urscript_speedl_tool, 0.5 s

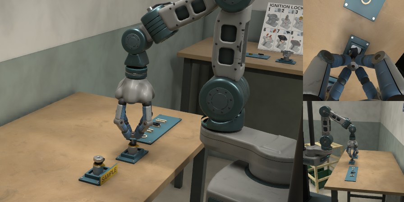R -22 518 1323, 0 100 0, 70 0 -71, 19, tips 0 -19 156, 18 0 157, 0 18 157, -20 0 157. Camera 594, 2 31 95, 100 -6 0

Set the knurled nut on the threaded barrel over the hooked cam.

speedl(in_tool([0.001, -0.001, 0.024, 0.00, 0.00, 0.00]), a=5)
rq_move(249)
set_thumb([0.000, 0.000, 0.000])
set_index([0.000, 0.000, 0.000])
set_middle([0.000, 0.000, 0.000])
set_ring([0.000, 0.000, 0.000])
